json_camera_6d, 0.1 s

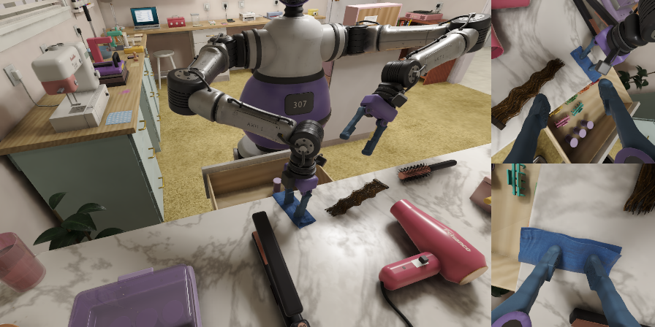R 133 114 671, -2 81 59, 41 55 -73, 34. L 300 -57 658, -52 85 6, -83 -48 -29, 70. Camera 694, -3 -79 -61
{"right": {"position": [0.133, 0.114, 0.671], "rotation": [0.913, -0.227, 0.338, 0.407, 0.545, -0.733], "gripper": 0.034}, "left": {"position": [0.300, -0.057, 0.658], "rotation": [0.221, 0.205, -0.954, -0.827, -0.478, -0.294], "gripper": 0.070}}

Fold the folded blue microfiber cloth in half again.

{"right": {"position": [0.127, 0.106, 0.684], "rotation": [0.942, -0.205, 0.264, 0.334, 0.568, -0.752], "gripper": 0.035}, "left": {"position": [0.300, -0.057, 0.658], "rotation": [0.221, 0.205, -0.953, -0.828, -0.478, -0.294], "gripper": 0.070}}
